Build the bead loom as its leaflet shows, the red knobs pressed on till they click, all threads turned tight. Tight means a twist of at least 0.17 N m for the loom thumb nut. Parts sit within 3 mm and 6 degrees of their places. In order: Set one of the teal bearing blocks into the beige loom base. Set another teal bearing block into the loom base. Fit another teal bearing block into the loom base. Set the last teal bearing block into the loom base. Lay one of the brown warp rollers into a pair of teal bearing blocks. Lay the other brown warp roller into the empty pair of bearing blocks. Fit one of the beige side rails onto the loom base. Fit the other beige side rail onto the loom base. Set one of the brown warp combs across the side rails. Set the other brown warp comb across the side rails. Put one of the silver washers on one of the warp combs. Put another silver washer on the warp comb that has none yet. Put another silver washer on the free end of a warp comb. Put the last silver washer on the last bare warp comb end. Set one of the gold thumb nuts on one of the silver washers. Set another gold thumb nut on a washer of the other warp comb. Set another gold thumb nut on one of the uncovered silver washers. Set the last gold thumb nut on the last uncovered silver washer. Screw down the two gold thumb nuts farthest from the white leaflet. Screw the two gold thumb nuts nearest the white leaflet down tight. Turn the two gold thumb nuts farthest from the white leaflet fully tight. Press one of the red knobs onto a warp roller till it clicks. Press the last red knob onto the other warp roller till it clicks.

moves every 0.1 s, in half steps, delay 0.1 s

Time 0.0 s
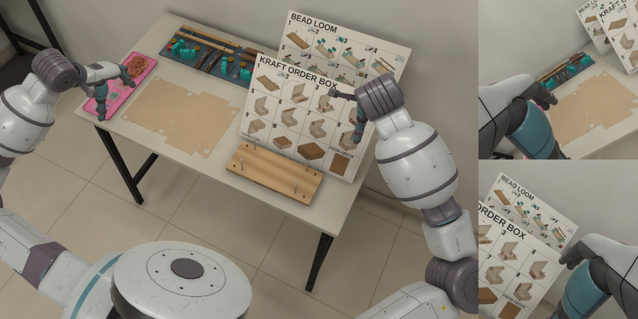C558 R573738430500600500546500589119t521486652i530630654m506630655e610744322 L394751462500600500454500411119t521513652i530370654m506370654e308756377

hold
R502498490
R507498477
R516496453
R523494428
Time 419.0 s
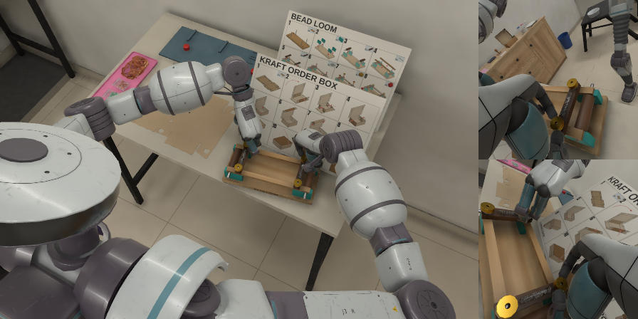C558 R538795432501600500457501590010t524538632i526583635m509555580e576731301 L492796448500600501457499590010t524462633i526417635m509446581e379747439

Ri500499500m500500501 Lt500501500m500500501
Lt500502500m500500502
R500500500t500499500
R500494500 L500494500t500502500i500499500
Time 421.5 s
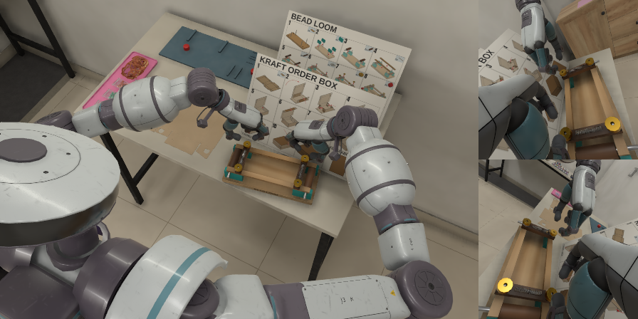C558 R537784433501600500419501558016t524533633i526584635m509554593e576728310 L491786447500600500400500500018t524468635i525414638m508446595e355753433

Lt498537512i507468509m500438551
Lt498528502i507479501m501432529
Lt497514498i505491498m502460506
Li502496499m501481499
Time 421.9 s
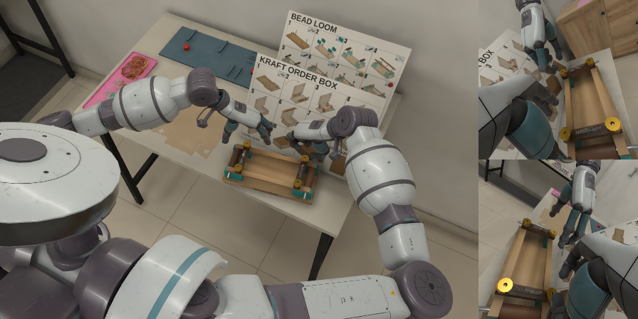C558 R537784433501600500419501558016t524533633i526584635m509554593e576728310 L491786447500600500400500500114t523511653i532372654m508380655e355753433

hold
Lt500501500
Ri500500501
Rt500496506i499506508m499500506 Li500501500
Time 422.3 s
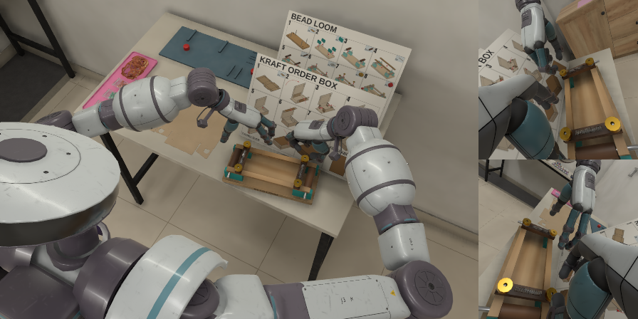C558 R537784433501600500419501558016t524533633i526584635m509554593e576728310 L491786447500600500400500500119t521514652i534370653m509370654e355753433

Rt500483516i501521518m498504527
Rt501468519i503535517m498531551
Rt500462511i505532508m501562551
Rt498472502i507521500m502568529
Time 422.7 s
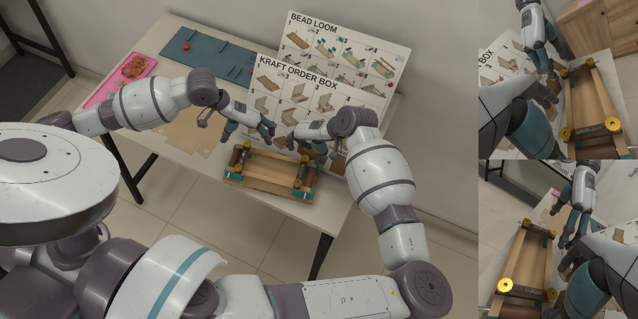C558 R537784433501600500419501558066t525507653i527615655m507571638e576728310 L491786447500600500400500500119t521514652i534371653m509370654e355753433

Rt497486498m502540506
Ri503504499m501519499
hold
hold
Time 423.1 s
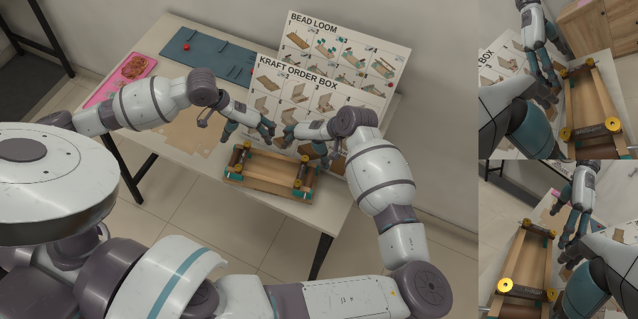C558 R537784433501600500419501558119t522487652i533629654m509626654e576728310 L491786447500600500400500500119t521514652i534371653m509370654e355753433

Rt500499500
hold
hold
hold
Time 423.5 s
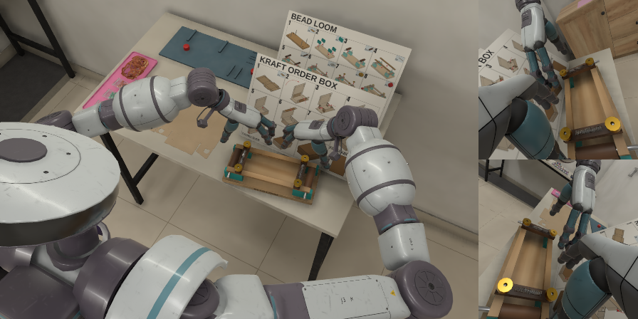C558 R537784433501600500419501558119t522486652i533630653m509630654e576728310 L491786447500600500400500500119t521514652i534371653m509370654e355753433

R500500500500498500500t500503501i500494501m500497500 L499500498500498500500t500498501i500506501m500503500
R500502500500496500500t500506501i500490501m500493500 L499502498500496500500t500495501i500510501m500507500
R500504500500492500500t500509501i501489501m500491500 L499502498500494500500t500491501i500511500m501509500
R502504499500490500500t500510500i501490500m500490500 L500502500502494499500t500489501i500510500m501510500
R503504501500490500500t499510500i500490500m500490500 L500502500502492499500t500489500i500509500m500510500
